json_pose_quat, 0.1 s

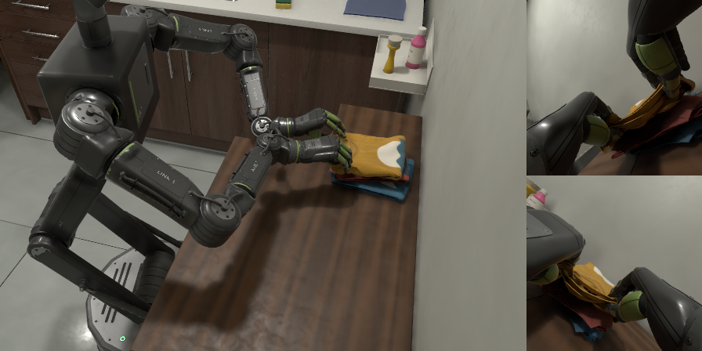R 608 15 75, 66 11 -74, 73 13 67, 3, tips 16 35 125, 20 54 126, 3 53 127, -13 50 122, -28 51 109. L 607 133 68, 86 6 -50, -50 -3 -86, 2, tips 15 -36 125, 20 -53 126, 4 -51 127, -12 -47 122, -28 -49 110. Base. Camera 442 -938 933, -4 72 -70, 100 6 1
{"right": {"position": [0.608, 0.015, 0.075], "rotation": [0.232, 0.601, 0.715, 0.273], "gripper": 0.003, "thumb": [0.016, 0.035, 0.125], "index": [0.020, 0.054, 0.126], "middle": [0.003, 0.053, 0.127], "ring": [-0.013, 0.050, 0.122], "little": [-0.028, 0.051, 0.109]}, "left": {"position": [0.607, 0.133, 0.068], "rotation": [0.365, -0.634, 0.592, -0.339], "gripper": 0.002, "thumb": [0.015, -0.036, 0.125], "index": [0.020, -0.053, 0.126], "middle": [0.004, -0.051, 0.127], "ring": [-0.012, -0.047, 0.122], "little": [-0.028, -0.049, 0.110]}, "base": [0.000, 0.000, 0.000]}

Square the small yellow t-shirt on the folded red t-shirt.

{"right": {"position": [0.608, 0.014, 0.078], "gripper": 0.025, "thumb": [0.015, 0.025, 0.124], "index": [0.021, 0.070, 0.126], "middle": [0.004, 0.069, 0.127], "ring": [-0.014, 0.072, 0.123], "little": [-0.028, 0.070, 0.109]}, "left": {"gripper": 0.000, "thumb": [0.017, -0.056, 0.119], "index": [0.020, -0.039, 0.121], "middle": [0.005, -0.045, 0.124]}, "base": [0.000, 0.000, 0.001]}
